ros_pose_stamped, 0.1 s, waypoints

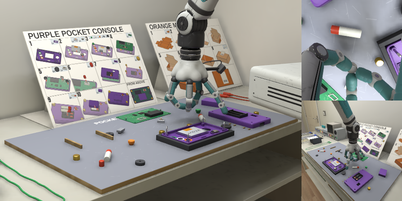R 533 127 53, 0 0 -100, -39 92 -1, 12, tips 0 -13 132, 103 -34 137, 8 11 132, -9 11 132, -104 -34 137. Base. Camera -617 859 424, 86 -45 -25, -46 -89 2
pose: {position: {x: 0.5335, y: 0.1271, z: 0.0530}, orientation: {x: -0.201, y: 0.980, z: -0.003, w: 0.001}}
gripper: {position: 0.0118}
thumb: {thumb_x: 0.0000, thumb_y: -0.0133, thumb_z: 0.1321}
index: {index_x: 0.1035, index_y: -0.0337, index_z: 0.1365}
middle: {middle_x: 0.0083, middle_y: 0.0115, middle_z: 0.1323}
ring: {ring_x: -0.0086, ring_y: 0.0112, ring_z: 0.1323}
little: {little_x: -0.1036, little_y: -0.0338, little_z: 0.1365}
base: {forward: 0.0000, left: 0.0000, turn_left: 0.000}

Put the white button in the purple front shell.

pose: {position: {x: 0.4865, y: 0.1640, z: 0.0531}, orientation: {x: -0.404, y: 0.915, z: 0.001, w: 0.000}}
gripper: {position: 0.0096}
thumb: {thumb_x: 0.0000, thumb_y: -0.0122, thumb_z: 0.1313}
index: {index_x: 0.1031, index_y: -0.0336, index_z: 0.1368}
middle: {middle_x: 0.0079, middle_y: 0.0112, middle_z: 0.1313}
ring: {ring_x: -0.0079, ring_y: 0.0110, ring_z: 0.1314}
little: {little_x: -0.1034, little_y: -0.0335, little_z: 0.1361}
base: {forward: 0.0003, left: -0.0002, turn_left: 0.000}
